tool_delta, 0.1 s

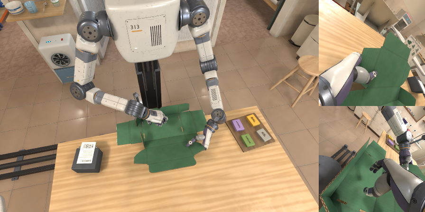R -50 901 506, -1 100 0, 98 1 19, 58, tips 15 10 125, 23 83 126, 6 83 125, -10 40 66, -21 39 60. L 119 884 349, -94 30 -15, -24 -27 93, 0, tips 20 -43 123, 21 -56 126, 4 -47 124, -12 -45 119, -27 -49 109. Base. Camera 1762, -3 82 56, 100 4 0

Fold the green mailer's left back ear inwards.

R496503509500500514499t500500500m500500500r500500500l500500500 L500499501500500501500t488473485i498523488m500503499r500499500l500500500 B500500500
